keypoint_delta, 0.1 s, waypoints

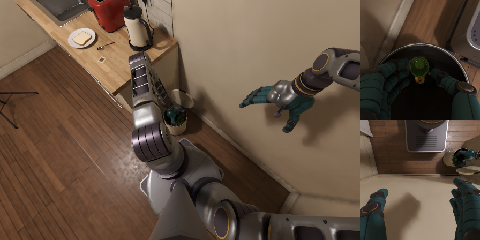R 437 666 289, 0 100 0, -73 0 68, 202, tips 0 -119 232, 37 116 235, 0 116 235, -37 116 235. L -14 1391 557, 33 94 -11, -33 0 -94, 68, tips 0 49 232, 37 -47 234, 0 -47 235, -37 -47 235. Camera 1699, 0 93 36, 100 0 0

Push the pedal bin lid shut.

R500499500500501500500501500t500500500i500500500m500500500r500500500 L500465500498499495501500503t500500500i500500500m500500500r500499500
